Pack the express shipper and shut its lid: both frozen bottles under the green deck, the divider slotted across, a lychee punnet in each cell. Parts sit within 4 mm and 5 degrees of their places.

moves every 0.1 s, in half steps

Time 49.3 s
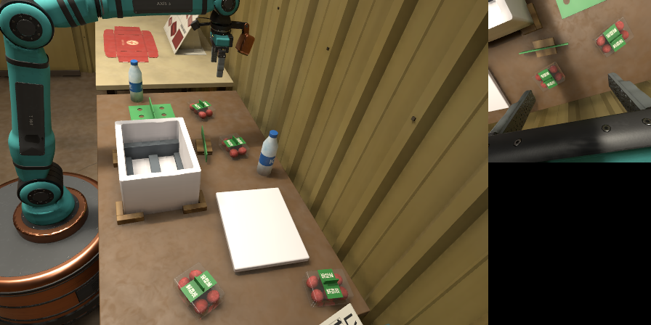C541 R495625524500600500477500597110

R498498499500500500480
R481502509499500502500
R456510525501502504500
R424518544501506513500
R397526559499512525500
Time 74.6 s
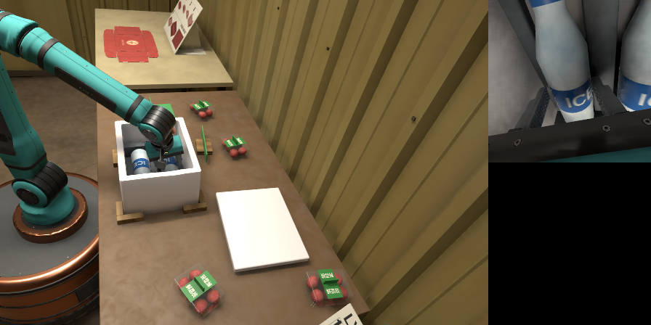C541 R464689458509595531407519468064

hold
R496480499
R490452497
R483416495
R477386494
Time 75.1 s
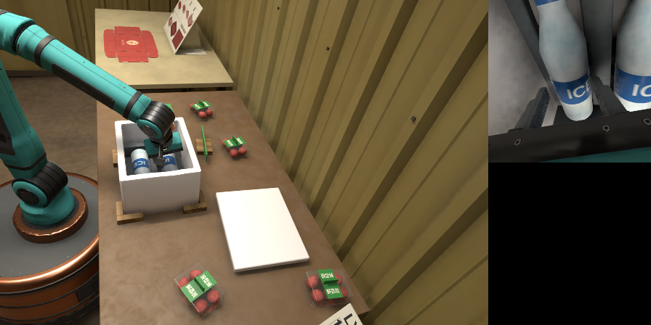C541 R463683458509595531407519469064

R471368498498500499500
R467360506496500501500
R462366525493500502500
R455378550491500504500
R450400578488500505500
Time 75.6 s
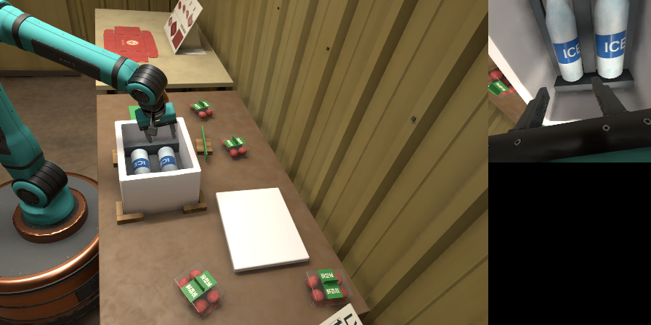C541 R458661459509595528407518468064

R447430602486500505500
R449462619486500505500
R453490628487500503500
R455512633489498503500
R457530633489498503500
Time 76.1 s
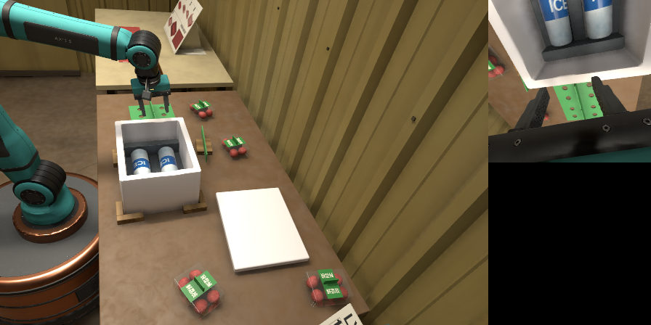C541 R449650479506598519406512467064

R462540633488498505500
R462548633488500505500
R464554631488500505500
R464556631489500503500
R465558629489500503500
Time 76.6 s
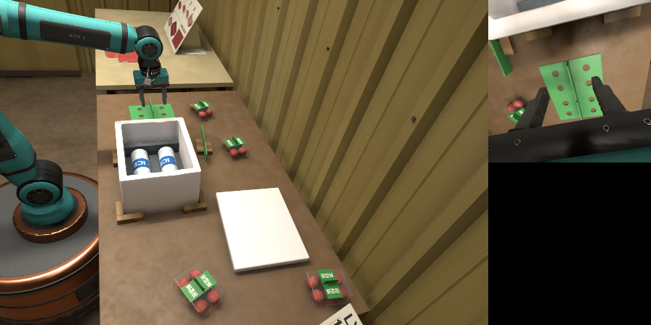C541 R441660507503600509406506466064

R465562629489500503500
R466566625490500506500
R467570622491498504500
R471570606493498504500
R475566582
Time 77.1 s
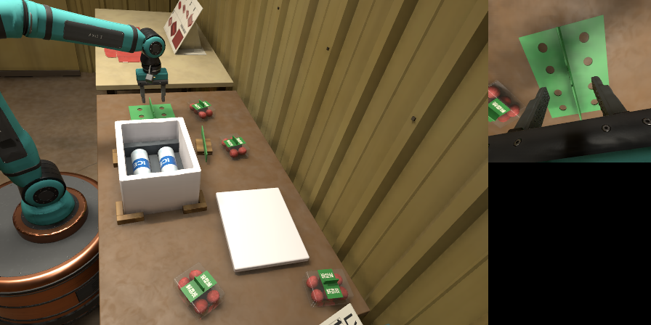C541 R435672531501600500406501465064

R483554555
hold
hold
R497506503
hold
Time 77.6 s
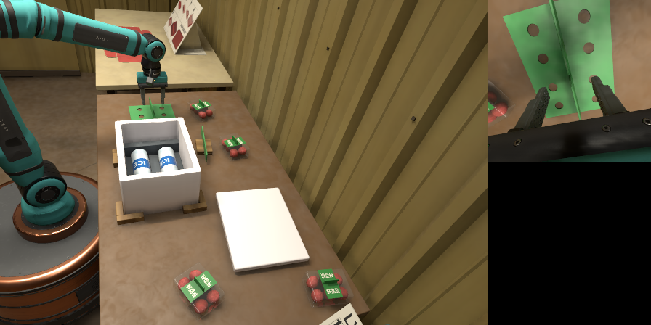C541 R434679538500600500406500465064

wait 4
R499498498
hold
hold
R501524498500500500470
R501550498
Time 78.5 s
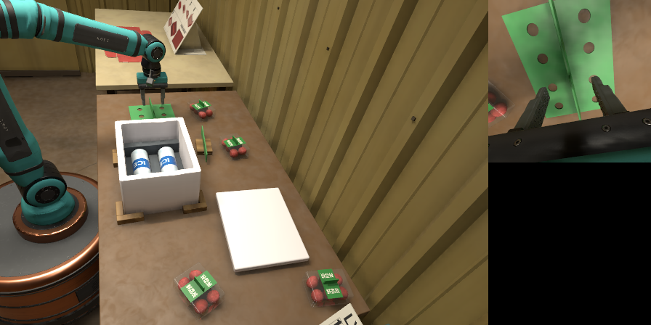C541 R433680538500600500406500465056

R501566498
R498566499
R498558499
R498546499
R499530498
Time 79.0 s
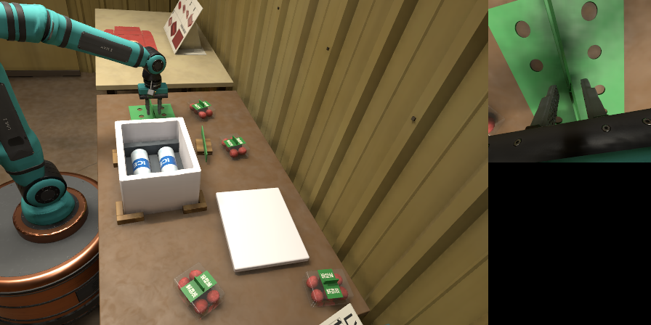C541 R434692538500600500406500465034

hold
hold
hold
hold
R498498499500500500466
hold
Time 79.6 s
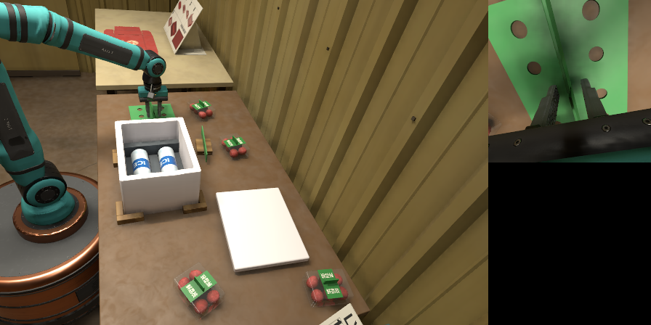C541 R434694538500600500406500465031

hold
hold
R499494498
R499470498
R499444498
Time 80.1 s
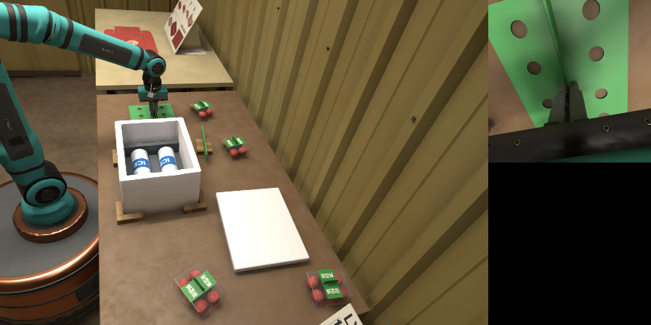C541 R434694538500600500406500465004

R499426496
R499424496
R499444496
hold
R501486498
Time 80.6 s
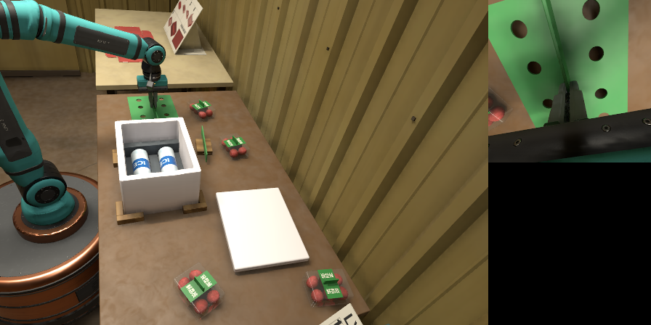C541 R434682538500600500406500465004

hold
hold
hold
R500462492
R502426486
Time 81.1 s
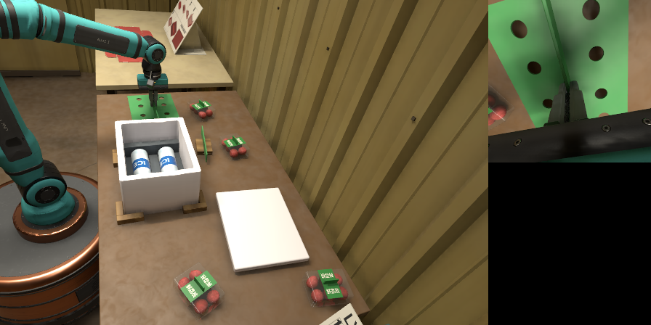C541 R434681538500600500406500465004

R504388472501502498500
R507370458
R512364439
R517368422
R521382402500502500500
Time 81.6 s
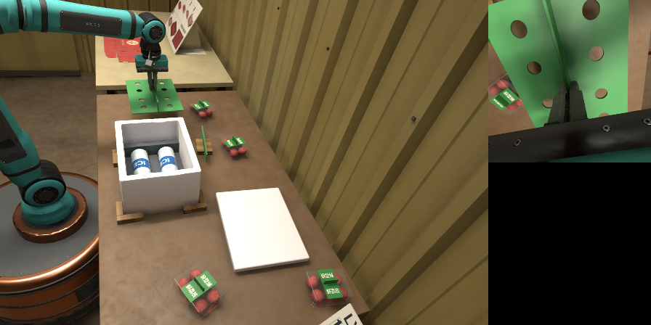C541 R436655528500600501406501465004

R525400385
R528422369
R533442358
R532464351498502499500
R533480347
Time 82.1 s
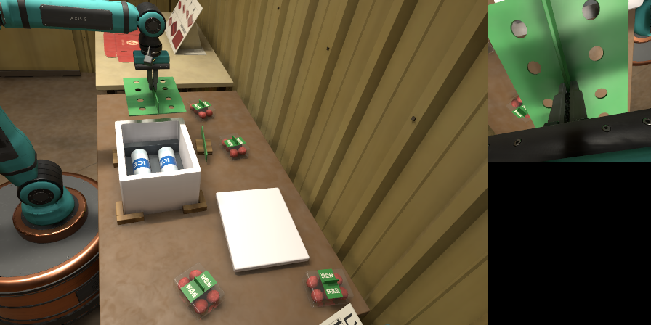C541 R442642502500600502406500466004

R536492346
R536500344
R536506344
R534510344496502499500
R534516345
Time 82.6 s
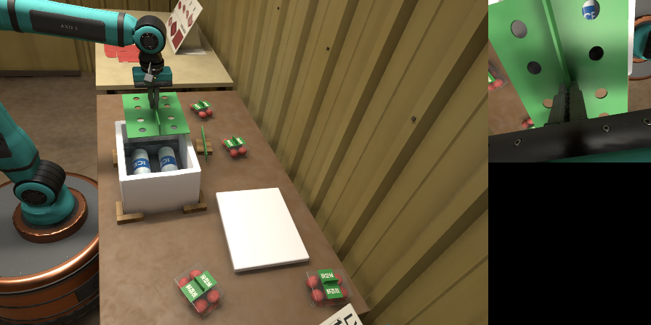C541 R449643473500600502406501467004

R532520351
R529524369
R524528388
R516534419
R510534449
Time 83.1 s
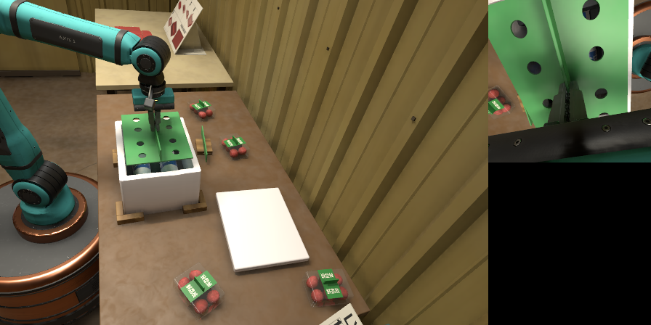C541 R454648450500600501405501467004

R505526472
hold
R499506496
hold
R498500499
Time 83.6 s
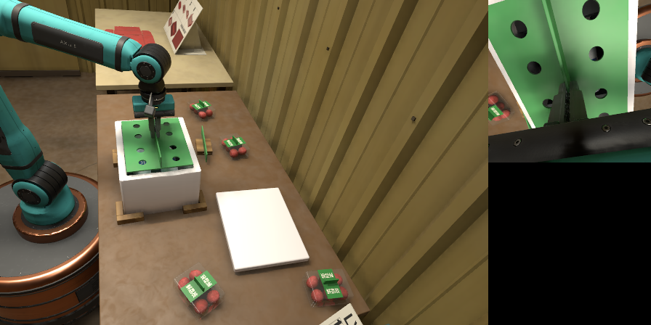C541 R455651448500600500405500467004

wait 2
R496504505
R495512509
R495518509
R496522505
R498526501
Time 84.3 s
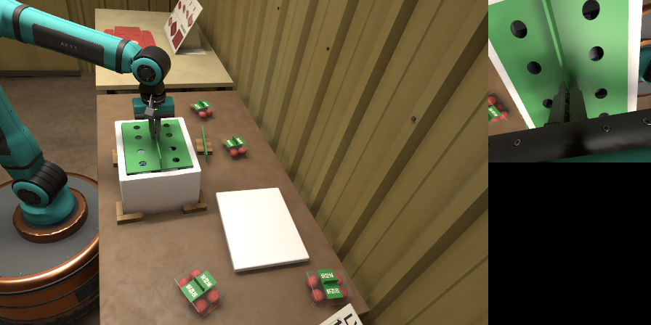C541 R454653449500600500405500467004

R498536501
R498552499
R498568499
R498576499
R498576499
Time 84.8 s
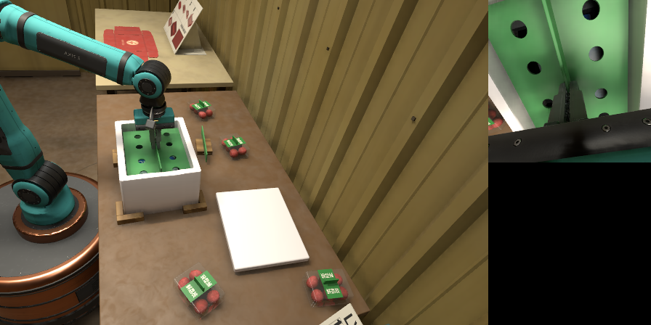C541 R454664449500600500405500467004

R498566501
R498552501
R498532501
hold
R498504499
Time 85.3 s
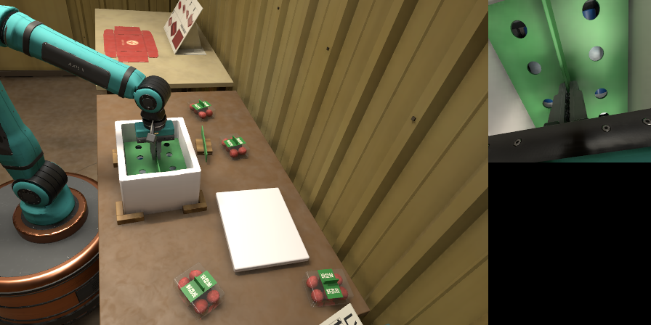C541 R454674449500600500405500467004

hold
hold
R498498499500500500530
hold
hold
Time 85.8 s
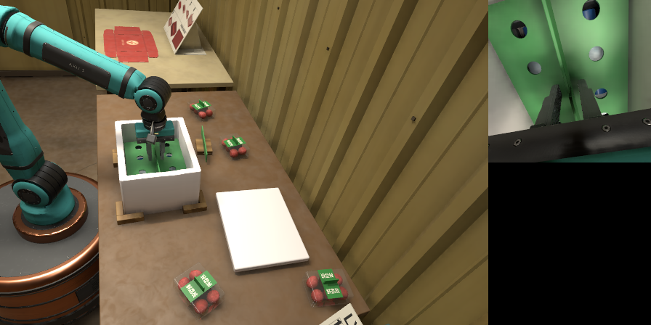C541 R454674449500600500405500468034

hold
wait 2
R498482499
R499454502
R506424514
R521402537501502498500
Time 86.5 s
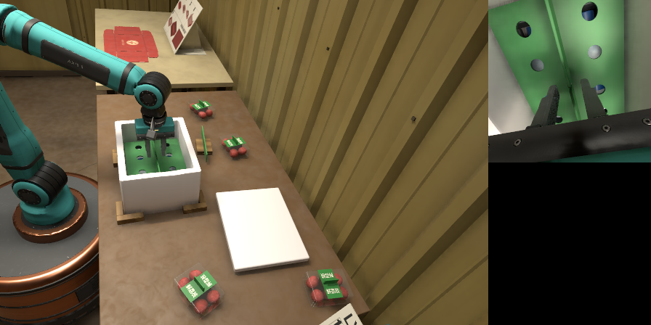C541 R455669449500600500405500468034

R536404564500504500500
R552420589500506500500
R562442606500508500500
R570460616500508500500
R573476621502508501500
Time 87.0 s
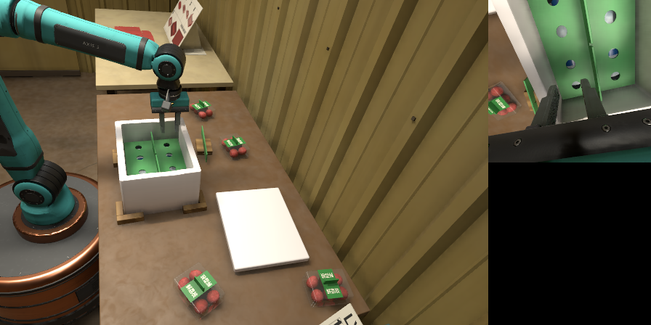C541 R465655465500600500404500471034

R575488626502508501500
R575500626502508501500
R575512626502508499500
R573530621501508498500
R568552616501508498500
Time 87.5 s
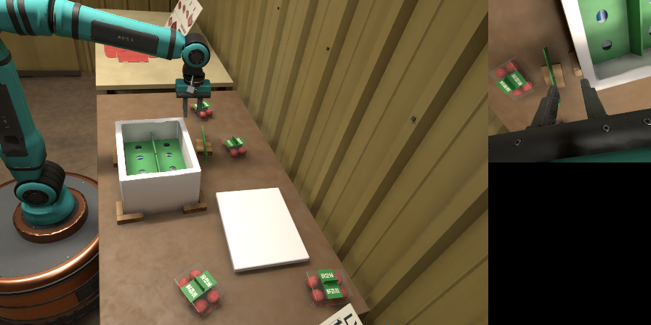C541 R478654487500600500403500476034

R559574601
R548598582502506501500
R534604557502506501500
R520600534
R508576517
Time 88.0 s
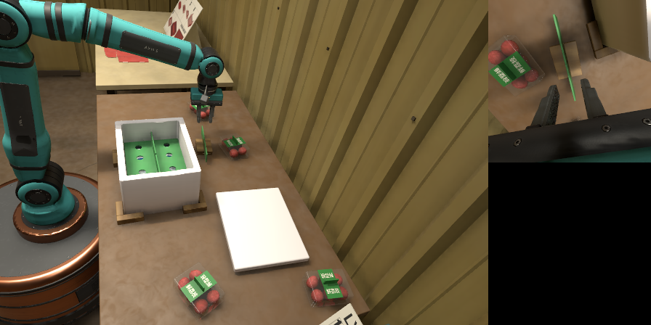C541 R489670503500600499402499480034

R502544507
hold
hold
hold
hold
